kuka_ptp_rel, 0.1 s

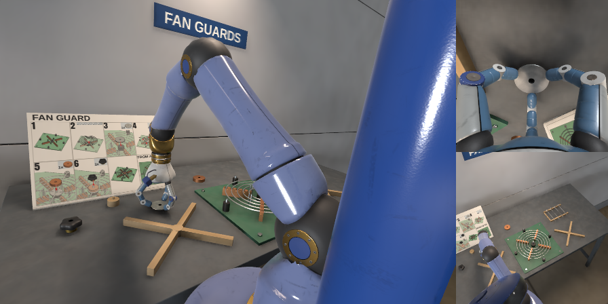R joints -13 43 -15 87 13 52 -21, 582 27 13, -1 0 -100, 97 26 -1, 49, tips 0 -33 136, 28 17 134, -28 16 134. Torso joints 515. Base. Camera -93 288 395, 77 -59 -25, -59 -80 10

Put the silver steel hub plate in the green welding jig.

PTP_REL {A1 -0.02, A2 -0.30, A3 -0.05, A4 -0.13, A5 -0.11, A6 0.43, A7 0.08}
GRIP(34.8)
SET_thumb({thumb_x 0.0, thumb_y 1.0, thumb_z -0.5})
SET_index({index_x -1.0, index_y -0.5, index_z -0.5})
SET_middle({middle_x 1.0, middle_y -0.5, middle_z -0.5})
